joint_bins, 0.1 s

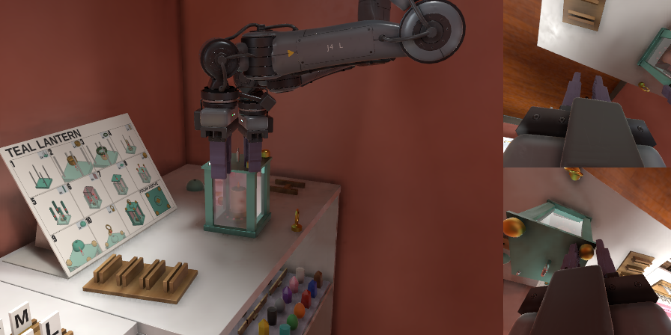R joints -6 -9 -58 82 69 -80 131, 237 60 186, 0 0 -100, -62 79 0, 32. L joints -38 -5 4 125 27 -87 -21, 201 290 244, 0 0 -100, 22 -98 0, 24. Torso joints 785. Base. Camera -208 1074 522, 39 -87 -30, -91 -40 0

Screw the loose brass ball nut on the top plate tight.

132 138 120 133 105 119 114 86 128 128 128 127 128 128 128 64 129 128 128 128
